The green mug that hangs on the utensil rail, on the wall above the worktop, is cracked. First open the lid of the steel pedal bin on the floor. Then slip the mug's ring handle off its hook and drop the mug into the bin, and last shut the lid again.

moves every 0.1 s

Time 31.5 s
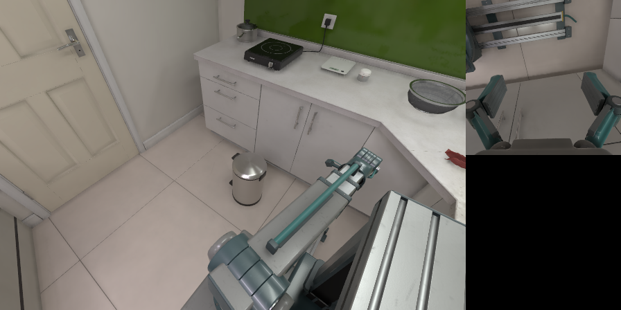C547 R610694369500599511568492572096e592636347 E448547

hold
E494490
E479469
E464446
E457437
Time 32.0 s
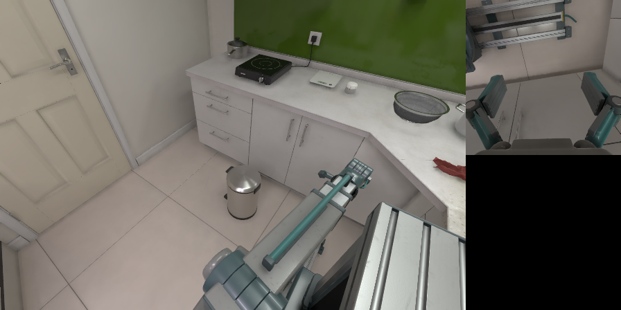C544 R605696373499599511566492575096e587637350 E446544

E466449
hold
hold
hold
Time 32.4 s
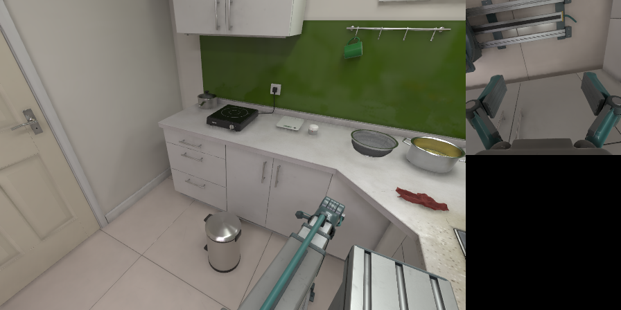C532 R584701385498599511555492583096e569642359 E438532

hold
hold
hold
R494504506501500502500
R486508512503499503500
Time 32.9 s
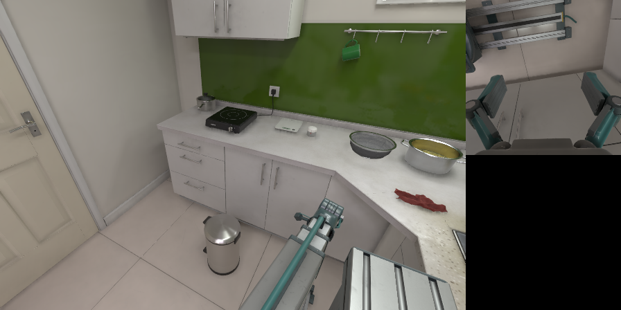C532 R583701385497599511555492583096e569643359 E438532

R474514522505498506500
R465519530507498508500
R457524538508498511500
R451527542508498512500
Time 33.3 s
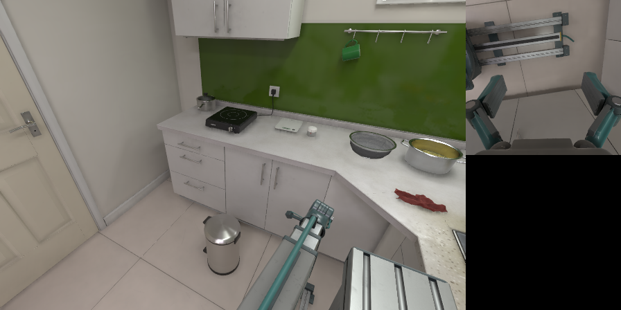C532 R572707395488598518554491584096e565648364 E438532

R449528545508498513500
R447529545508498513500
R448529545507499513500
R448529545507499512500
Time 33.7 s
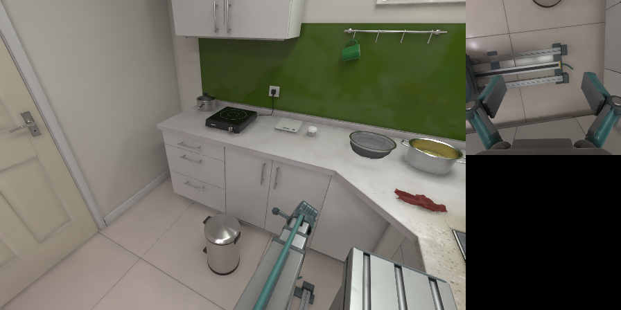C532 R555717409474593525553492584096e558657372 E438532

R447529545506499512500
R447529545505499511500
R447530545505500511500
R448530545504500510500
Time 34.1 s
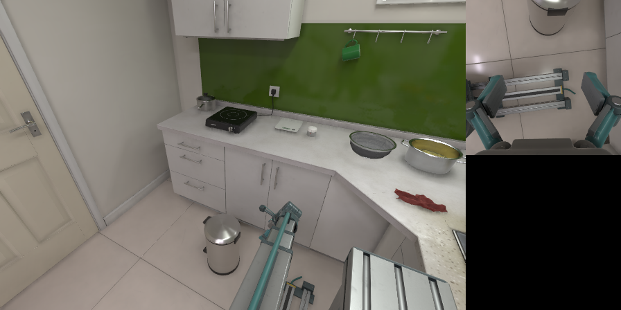C532 R538726423463588530554494584096e550668383 E438532

R448530545504500510500
R448529545503500509500
R448529545503500508500
R448529545502500507500
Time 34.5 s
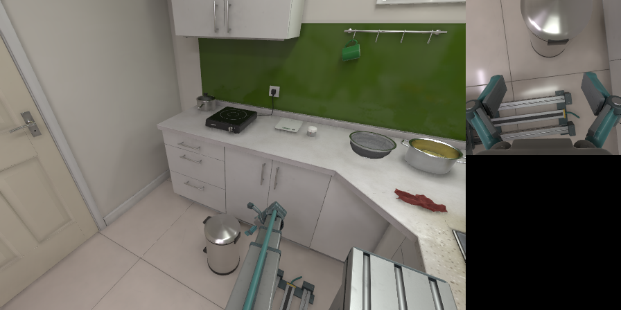C532 R522735437455583533554496584096e541678395 E438532

R448529545502500507500
R448529545502500507500
R448530545502500506500
R448529545501500505500
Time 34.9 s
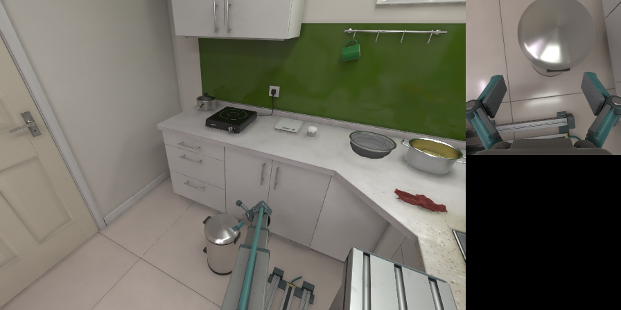C532 R505745452450579534554498584096e530689408 E438532

R448529544501500504500
R448529544501500504500
R449529544
R449529545
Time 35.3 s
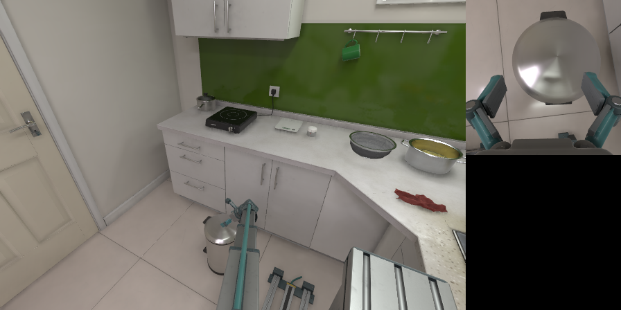C532 R489754466447577535554500584096e518699422 E438532

R448529545500499501500
R448529544
R448530544
R449530544
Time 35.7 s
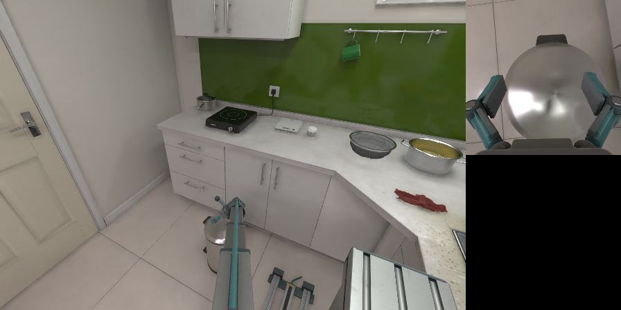C532 R472763480446577534553500585096e504708436 E438532

R452530542499500498500
R457528537499499497500
R467526529498499497500
R477522519498500497500
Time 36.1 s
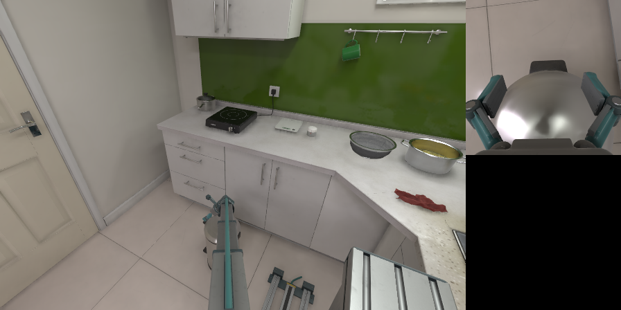C532 R460771490448579533553500585096e491716449 E438532

R487515511
hold
hold
hold
hold
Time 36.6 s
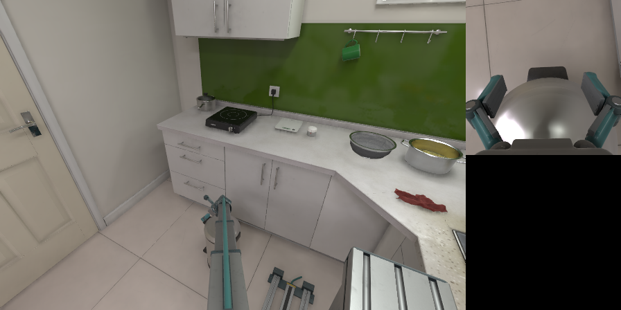C532 R457775493449580532553500585096e487719452 E438532

R498508503
R496518506
R493532510
R491540512500499500500
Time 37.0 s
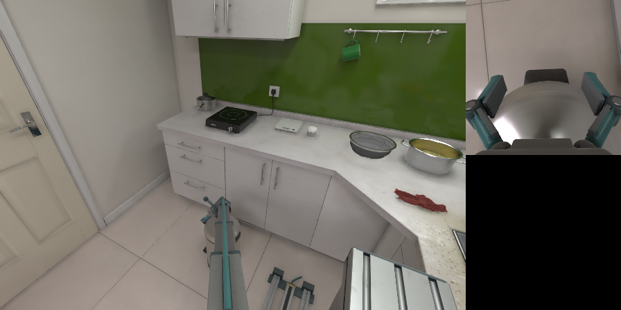C532 R456781495449580532553500585096e486723454 E438532

R491539511
R491533509
R494521505
hold
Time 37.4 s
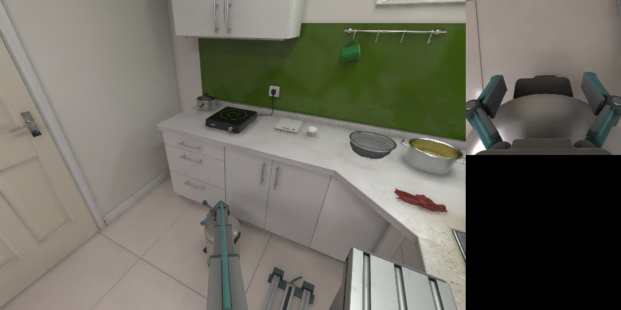C532 R453791498449580531553500585096e484733458 E438532

hold
R500500500501500500460
R500500500500500500460
R500500499500500500460
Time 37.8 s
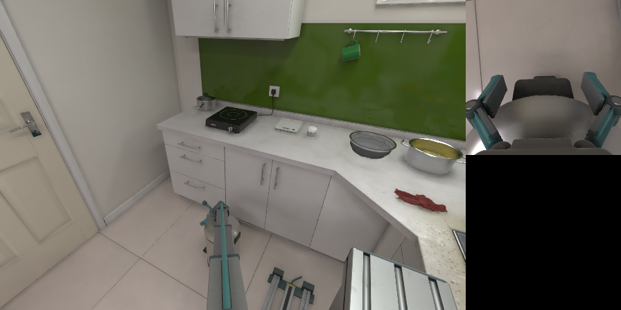C532 R453791498449580532553500585093e484734458 E438532

hold
R500500500500500500460
R500500500500500500460
R500500501500500500490
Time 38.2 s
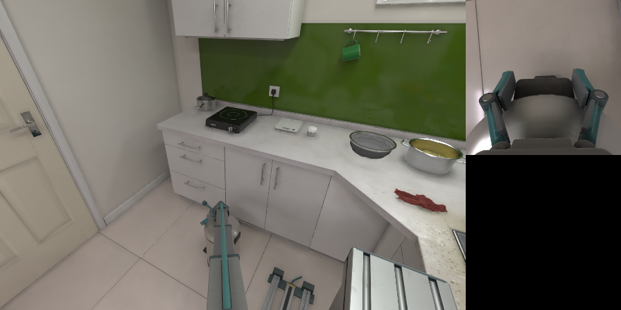C532 R453791497449580531552500585074e484734458 E438532

R500500501500500500490
R500500501500500500490
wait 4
R501491501501500500500
R503479500501501501500
R506461499502501502500
R509447496502501503500
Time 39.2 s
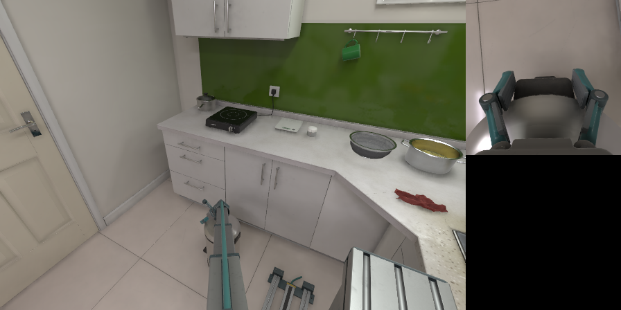C532 R453787497448579532553500585074e485730457 E438532

R514437492503500503500
R520432488503500504500
R526431484503500504500
R532433480503500504500
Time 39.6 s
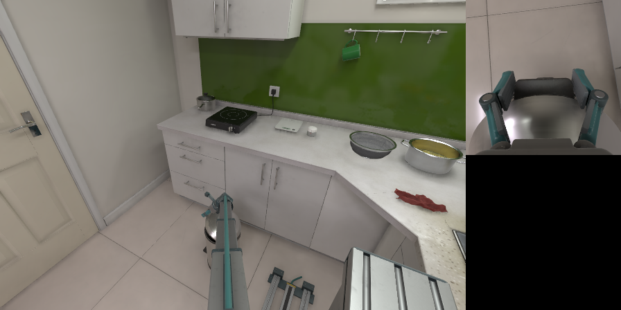C532 R458767495445576534553500585074e491713452 E438532

R538436476503500504500
R543441473503500504500
R547446470502500503500
R551452468502500503500
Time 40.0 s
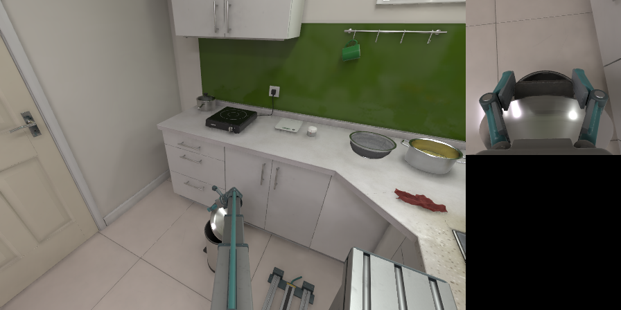C532 R470747487441572537553500585074e503698443 E438532

R555459465502500503500
R558465463503500504500
R560473462503500504500
R560480462502500504500
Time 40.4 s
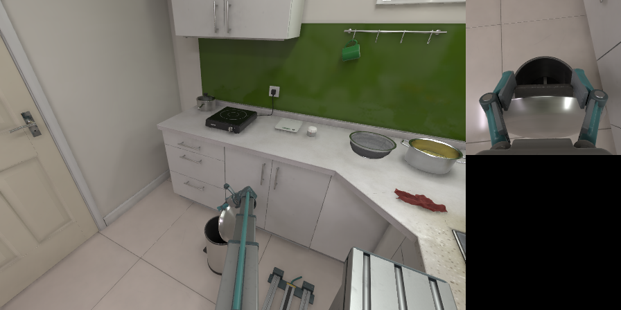C532 R487735477438568539553500585074e519688431 E438532

R555488465502500503500
R549494469
R539498476501500502500
R530501481501500501523
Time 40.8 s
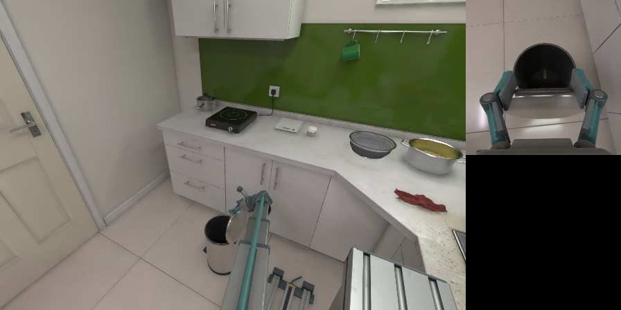C532 R503731467436565540553500585073e534686421 E438532

R519502488
hold
hold
hold
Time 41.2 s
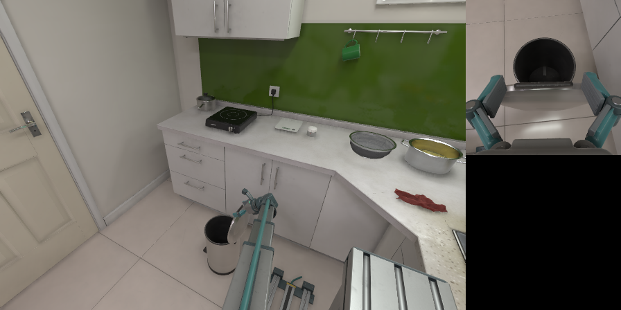C532 R508731463435565541553499585096e538686418 E438532

hold
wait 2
R504491498500501498500
R508481496501502496500
R515465494502503492500
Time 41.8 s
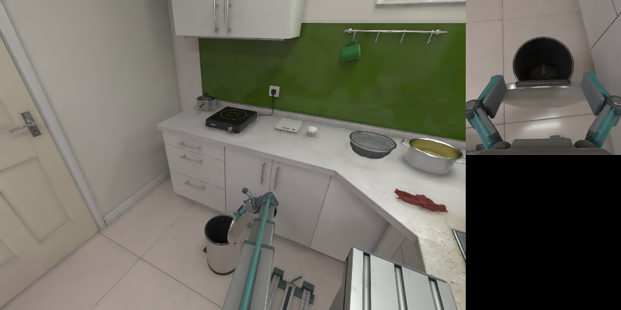C532 R509728463437566542554498584096e538684417 E438532

R520453493502503489500
R524441495503504486500
R527434497504504485500
R529431499504504484500
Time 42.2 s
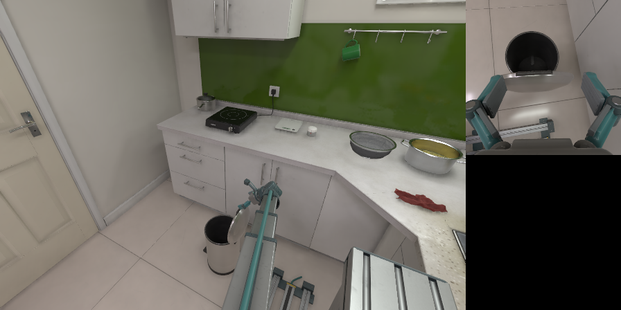C532 R517710461449573546556487582096e539666412 E438532

R529430501504503484500
R529429504504503483500
R529429506505503483500
R529429507505503483500
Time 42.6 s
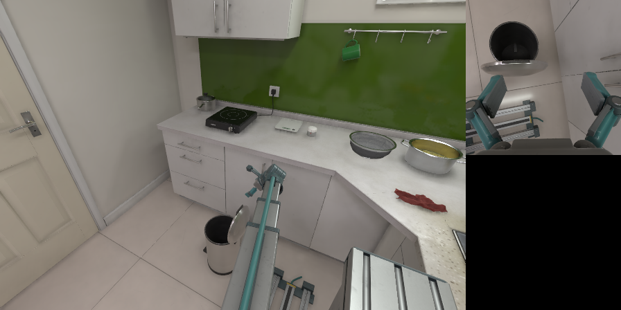C532 R526687462465578551555473579096e539644410 E438532

R530429508504503483500
R530429509503503483500
R529429510503503483500
R529430510503503483500
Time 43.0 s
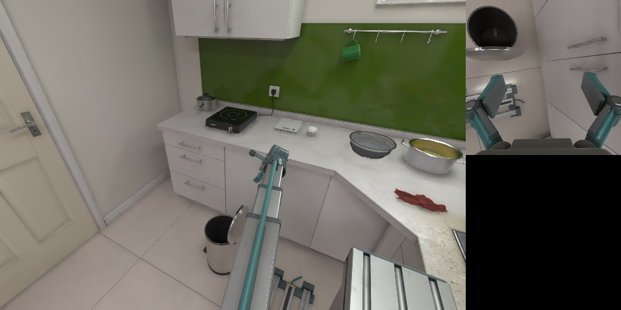C532 R535665465481582555551460577096e539623410 E438532

R529429511502503483500
R529429511502503483500
R529429512501503483500
R529429512501504482500
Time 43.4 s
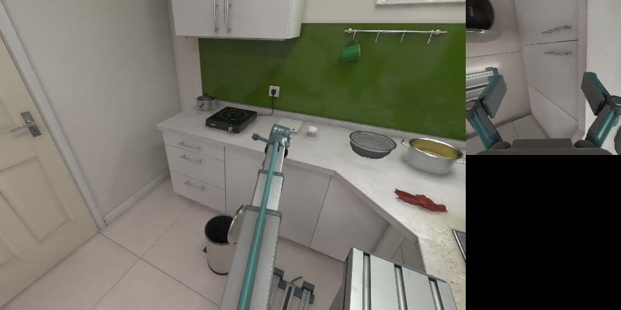C532 R545642469498582557545450574096e539603413 E438532

R528429512500504482500
R528429512499504482500
R528429511498504483500
R529429511498505483500
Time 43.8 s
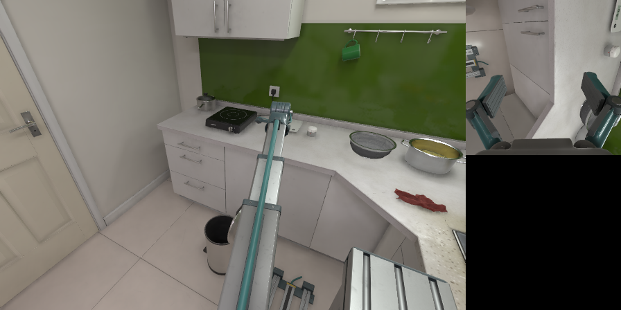C532 R553620472516582555537443573096e538584417 E438532

R529429511497506483500
R528429511497506483500
R528428511496506483500
R528428511496506484500
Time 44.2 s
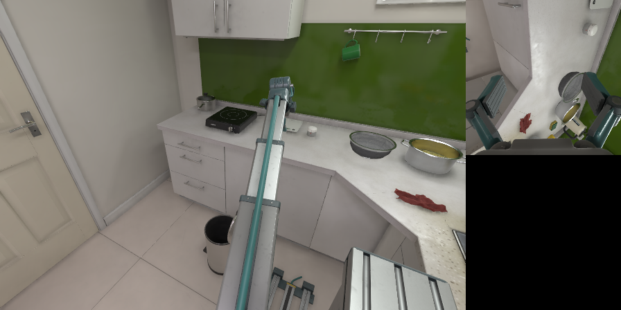C532 R562597476534579551531439573096e537565424 E438532

R528428511495507484500
R528428510494507484500
R527428510494507484500
R527428510493508484500
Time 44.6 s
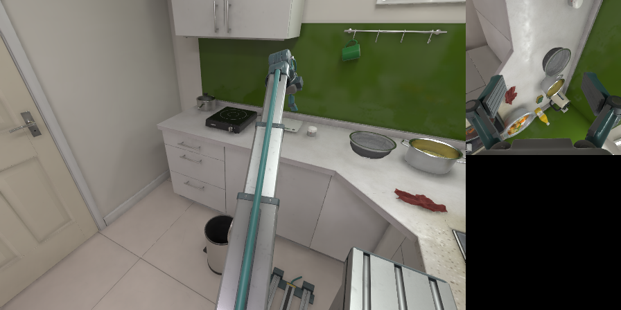C532 R570577479549575544527439575096e537546432 E438532

R527428510493508484500
R527428510492509485500
R527428509492509485500
R526431508492509486500
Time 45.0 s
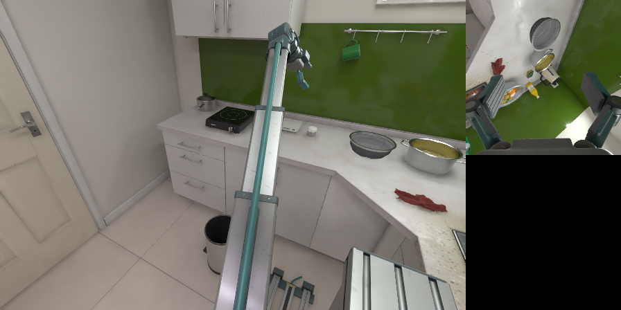C532 R580552482566568532523441578096e537528442 E438532

R524436507493508487500
R519448506494507490500
R514461505496505492500
R508476503497503495500
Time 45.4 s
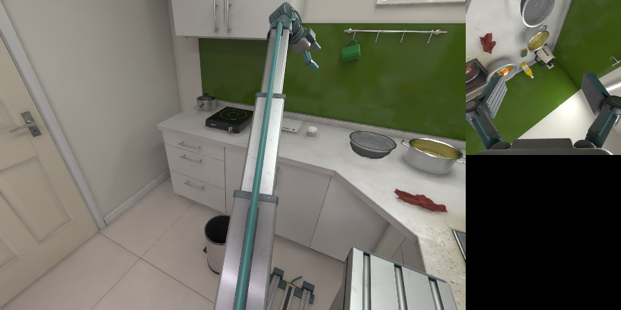C532 R586535484575562522523444580096e538515451 E438532

hold
hold
hold
hold
B500498500
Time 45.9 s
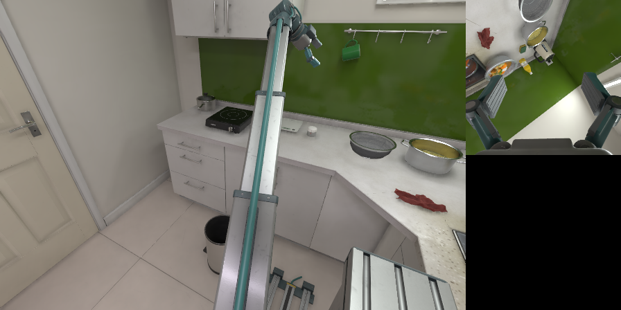C532 R586533484576561521522444580096e538512452 E438532

B500493500
B500485500
B500477500
B500469500
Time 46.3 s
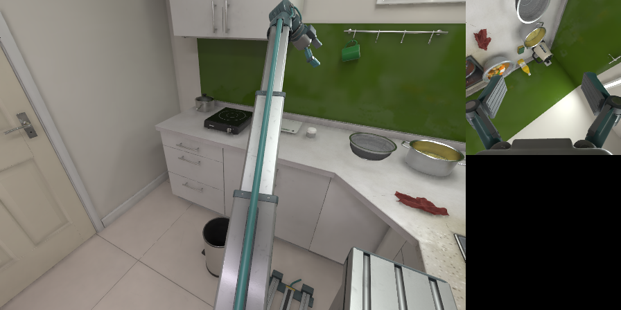C532 R586533484576561521522444580096e538512452 E438532

B500461500
B500454500
B501448500
B501442500
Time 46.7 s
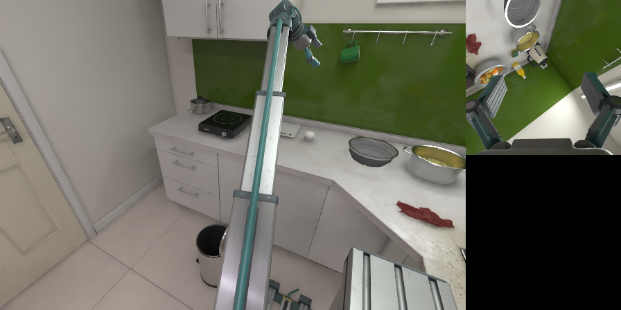C532 R586533484576561521522444580096e538512452 E438532

B500437500
B500433500
B500429500
B500427500
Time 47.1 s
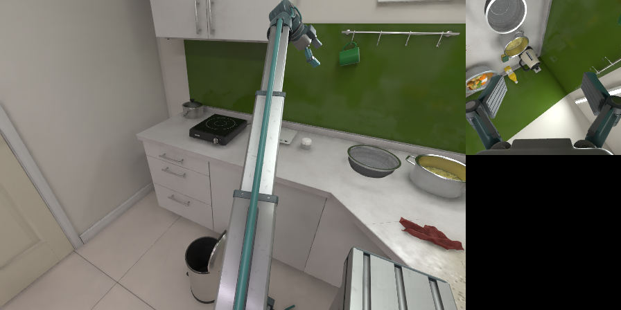C532 R586533484576561521522444580096e537512449 E438532

B500425500
B501424500
B501423501
B500424500
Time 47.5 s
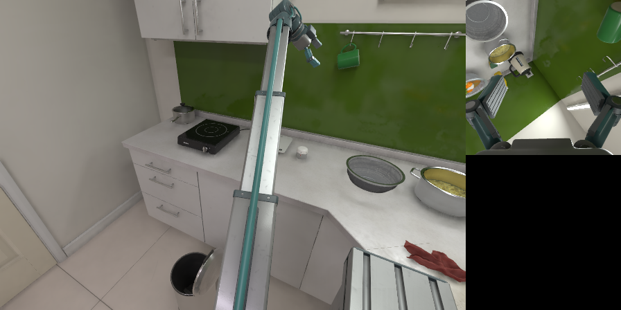C532 R586533484576561521522444580096e538512452 E438532

B500427500
B500430500
B500433500
B500437500
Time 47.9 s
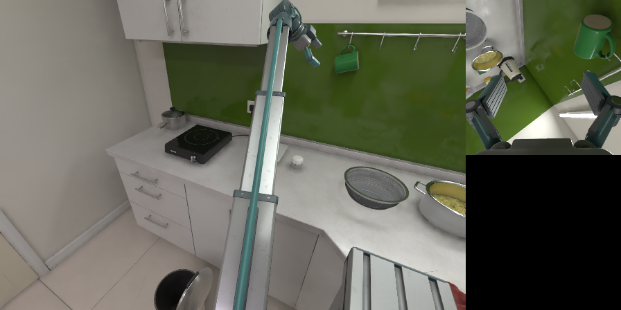C532 R586533484576561521522444580096e536512449 E438532

B501442500
B500448500
B500454500
B500461500
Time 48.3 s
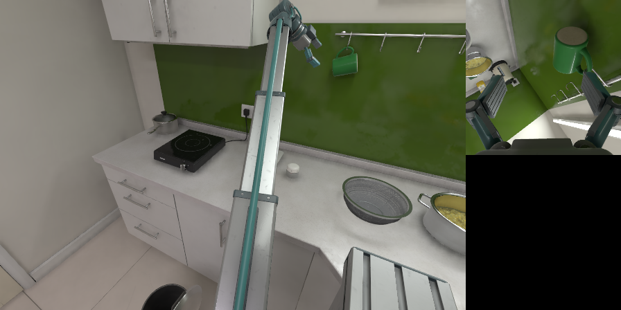C532 R586533484576561521522444580096e537512450 E438532

B500469500
B500477500
B500484500
hold
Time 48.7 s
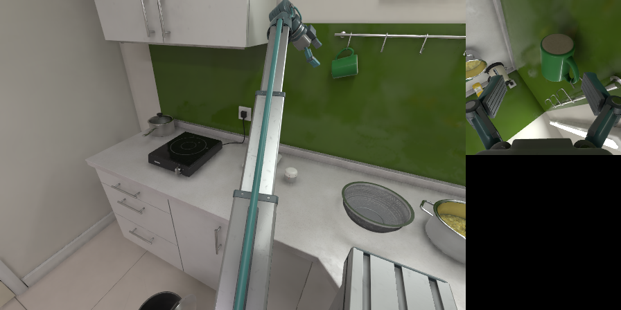C532 R586534484576561521522444580096e538512451 E438532

hold
hold
hold
hold
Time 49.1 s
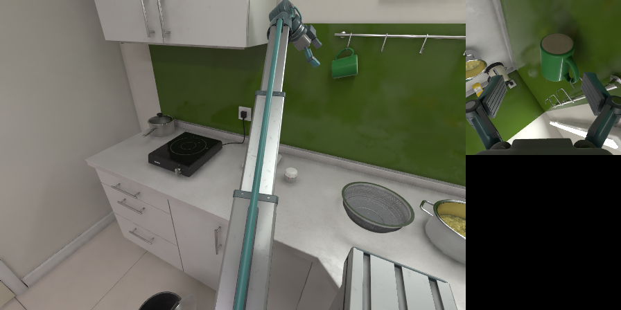C532 R586533484576561521522444580096e538512452 E438532

hold
hold
R507503504
R514505508
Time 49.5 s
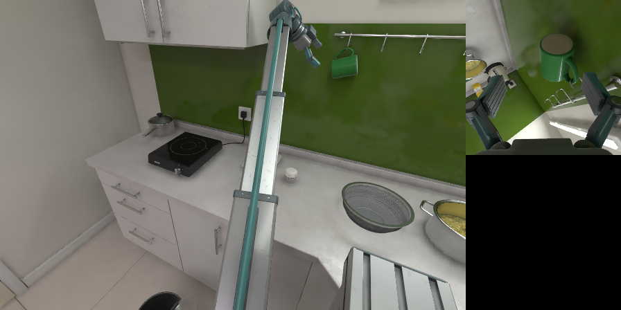C532 R587534485576561521522444580096e539513452 E438532

R526510514
R535513519
R541517521
R543519522
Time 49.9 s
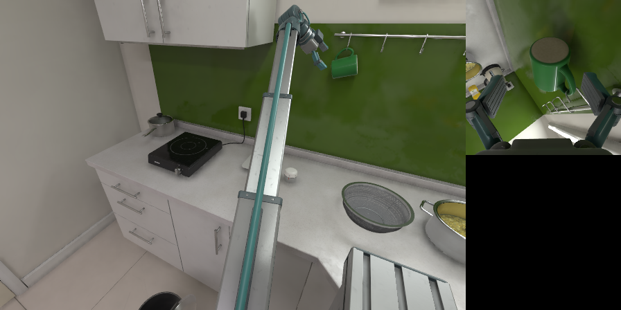C532 R597538491576561521522444580096e547515457 E438532

R540521518
R535520514
R529519510
R525518508
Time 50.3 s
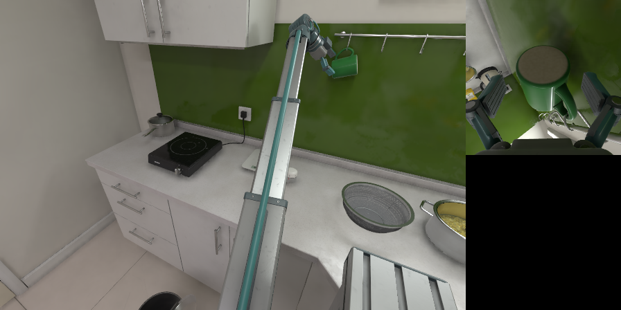C532 R609544495576561521522444580096e558521462 E438532

R521515507
R517513505
R512509503
hold
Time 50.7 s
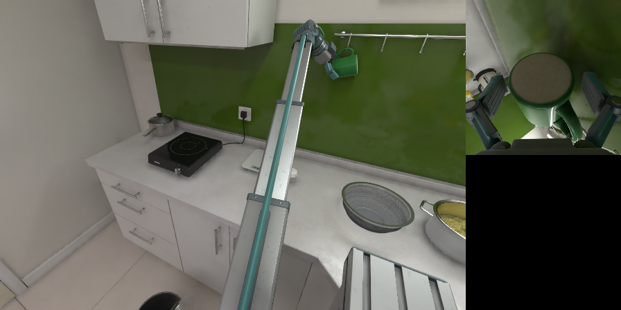C532 R614548497576561521522444580096e563525464 E438532

hold
R500500500500500500460
R500500500500501500460
R500500500500501500460
hold
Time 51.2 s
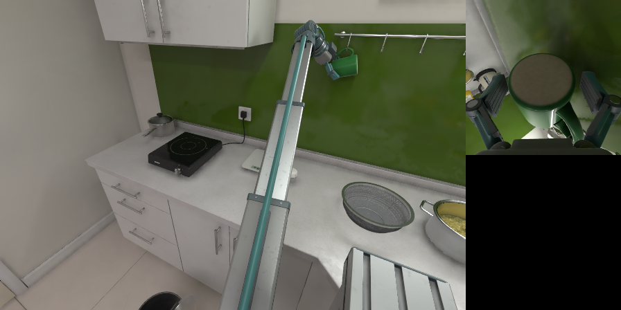C532 R614548497577561521523444580093e564525464 E438532

R500500500500500500460
R500500500500500500460
R500500500500500500490
R500500500500500500490
R500500500500500500490
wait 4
R500496500
